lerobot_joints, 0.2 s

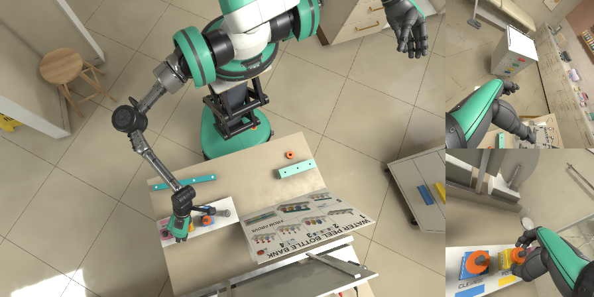R joints 36 72 -34 96 43 -73 64, 515 -496 119, -1 0 -100, 72 -69 -1, 36, tips 14 22 124, 24 73 125, 6 72 124, -10 41 58, -22 40 53. L joints 52 117 3 133 -84 76 -26, 383 315 545, 86 -39 -34, -22 -87 44, 96, tips 15 12 123, 21 -106 124, 4 -106 125, -13 -107 122, -28 -104 102. Torso joints 294. Base. Camera 543 -349 1110, -24 12 -96, 45 89 0
{"right_j1.pos": 36.3, "right_j2.pos": 72.5, "right_j3.pos": -34.4, "right_j4.pos": 95.8, "right_j5.pos": 42.6, "right_j6.pos": -72.6, "right_j7.pos": 64.0, "right_grip.pos": 38, "right_thumb_x.pos": 14.3, "right_thumb_y.pos": 21.6, "right_thumb_z.pos": 123.9, "right_index_x.pos": 24.2, "right_index_y.pos": 73.2, "right_index_z.pos": 125.2, "right_middle_x.pos": 5.8, "right_middle_y.pos": 72.3, "right_middle_z.pos": 124.3, "right_ring_x.pos": -9.7, "right_ring_y.pos": 41.0, "right_ring_z.pos": 58.3, "right_little_x.pos": -22.0, "right_little_y.pos": 40.5, "right_little_z.pos": 52.7, "left_j1.pos": 52.1, "left_j2.pos": 116.9, "left_j3.pos": 2.6, "left_j4.pos": 133.0, "left_j5.pos": -83.8, "left_j6.pos": 75.7, "left_j7.pos": -26.4, "left_grip.pos": 100, "left_thumb_x.pos": 15.0, "left_thumb_y.pos": 12.0, "left_thumb_z.pos": 123.1, "left_index_x.pos": 21.1, "left_index_y.pos": -105.6, "left_index_z.pos": 124.2, "left_middle_x.pos": 4.0, "left_middle_y.pos": -106.2, "left_middle_z.pos": 125.3, "left_ring_x.pos": -12.6, "left_ring_y.pos": -106.9, "left_ring_z.pos": 121.5, "left_little_x.pos": -28.1, "left_little_y.pos": -104.4, "left_little_z.pos": 102.2, "t1.pos": 294.1, "forward.pos": 0.0, "left.pos": 0.0, "turn_left.pos": 0.0}

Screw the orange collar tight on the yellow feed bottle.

{"right_j1.pos": 31.5, "right_j2.pos": 79.8, "right_j3.pos": -32.9, "right_j4.pos": 94.0, "right_j5.pos": 61.4, "right_j6.pos": -53.2, "right_j7.pos": 33.8, "right_grip.pos": 49, "right_thumb_x.pos": 14.5, "right_thumb_y.pos": 15.0, "right_thumb_z.pos": 123.9, "right_index_x.pos": 24.2, "right_index_y.pos": 76.8, "right_index_z.pos": 125.1, "right_middle_x.pos": 5.8, "right_middle_y.pos": 78.3, "right_middle_z.pos": 125.3, "right_ring_x.pos": -9.8, "right_ring_y.pos": 40.4, "right_ring_z.pos": 62.0, "right_little_x.pos": -21.0, "right_little_y.pos": 38.5, "right_little_z.pos": 55.7, "left_j1.pos": 52.0, "left_j2.pos": 116.9, "left_j3.pos": 2.7, "left_j4.pos": 133.0, "left_j5.pos": -83.9, "left_j6.pos": 75.7, "left_j7.pos": -26.4, "left_grip.pos": 100, "left_thumb_x.pos": 15.0, "left_thumb_y.pos": 11.9, "left_thumb_z.pos": 123.1, "left_index_x.pos": 21.1, "left_index_y.pos": -105.6, "left_index_z.pos": 124.2, "left_middle_x.pos": 3.9, "left_middle_y.pos": -106.2, "left_middle_z.pos": 125.3, "left_ring_x.pos": -12.6, "left_ring_y.pos": -106.9, "left_ring_z.pos": 121.5, "left_little_x.pos": -28.2, "left_little_y.pos": -104.4, "left_little_z.pos": 102.2, "t1.pos": 294.0, "forward.pos": 0.0, "left.pos": 0.1, "turn_left.pos": 0.0}
